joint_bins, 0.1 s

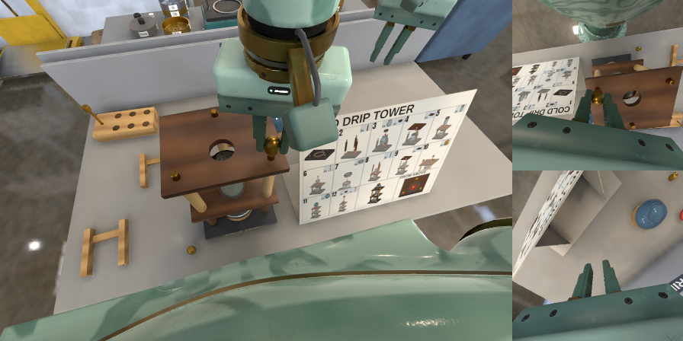R joints 122 64 -106 95 -117 113 -152, 501 -391 1021, 0 0 -100, 58 81 1, 19. L joints 117 -2 -80 107 -109 114 52, 300 -76 1074, 0 0 -100, 37 93 0, 21. Torso joints 280. Base. Camera 152 -16 1295, 45 -11 -89, -24 -97 0

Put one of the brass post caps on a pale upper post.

128 128 128 128 128 128 128 45 127 128 127 128 128 127 128 0 128 128 128 128
